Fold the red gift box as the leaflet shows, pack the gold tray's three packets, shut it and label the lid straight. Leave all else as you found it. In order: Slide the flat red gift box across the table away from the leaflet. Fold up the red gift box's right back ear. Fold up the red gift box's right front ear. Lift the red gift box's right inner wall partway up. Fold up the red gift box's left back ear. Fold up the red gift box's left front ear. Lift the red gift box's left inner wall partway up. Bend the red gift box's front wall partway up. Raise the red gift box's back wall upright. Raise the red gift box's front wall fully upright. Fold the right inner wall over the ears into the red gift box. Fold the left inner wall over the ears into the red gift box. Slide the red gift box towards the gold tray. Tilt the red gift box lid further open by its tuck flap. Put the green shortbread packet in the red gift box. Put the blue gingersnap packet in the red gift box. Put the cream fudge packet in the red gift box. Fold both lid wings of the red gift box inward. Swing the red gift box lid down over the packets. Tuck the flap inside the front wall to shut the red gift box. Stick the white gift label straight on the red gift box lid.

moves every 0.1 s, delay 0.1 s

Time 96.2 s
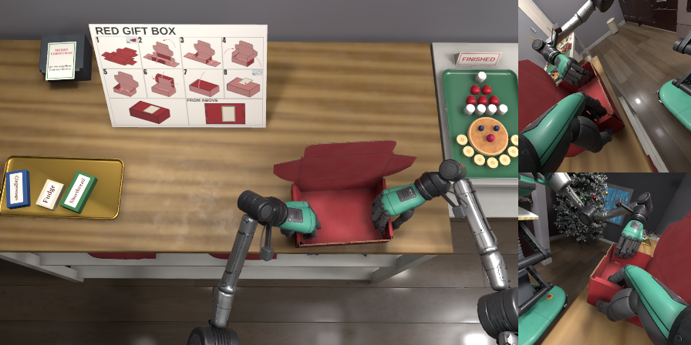C571 R578818320484588455403478493005t515535624i521556625m504555625r487553622l472564609e630778267 L523814318501600492400501496014t516464622i521436624m504435624r488436621l472433609e473796251

R499501501 L500508500499503500500i500517494r500503499l500504500
L501507501i500515495m500506499r500502500l500504500
L500508501499503499500i500516494r500502500
L500508500500503499500r500502500
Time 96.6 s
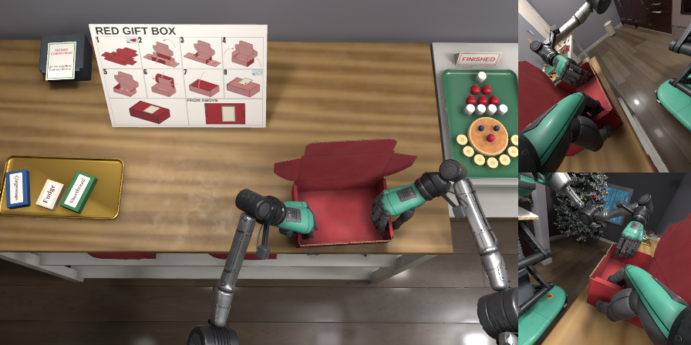C571 R578818320484588455403478493005t515535624i521555625m504555625r487553622l472564609e630778267 L523815318501600491400501499004t516459620i521440623m504440623r488440620l472437609e473795252

L499509500500503499500t503475487r500503499
L498508500499501497500
L497507501498500493500
L497507501498500489500
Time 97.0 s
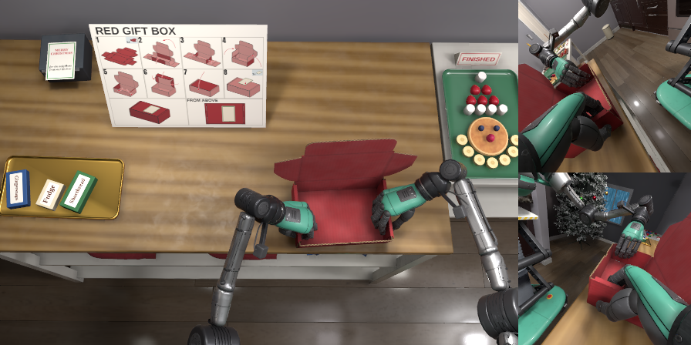C571 R578818320484588455403478493005t515535624i521556625m504555625r487553622l472564609e630778267 L522815318503600492400503502003t517458620i521440624m504440623r488441620l472438609e473795252

L496505500499499488500t502476488i499518493m500506497r500503499
L496504500499499487500
L496503500498499487500t502478489m500507497r501504499
L498502500498499490500
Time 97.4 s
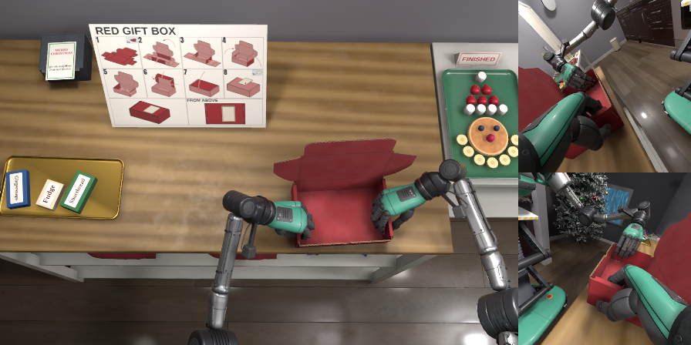C571 R578818321484588455403478493005t515535624i521556625m504555625r487553622l472564609e630778267 L522815318519598490402519501003t517457620i522439624m504439624r487440621l472438609e473797249

L499501500t501479490i497520492r501506498
Lm501508496l500503499
hold
Ri499490496m500499500r501497499l500499500
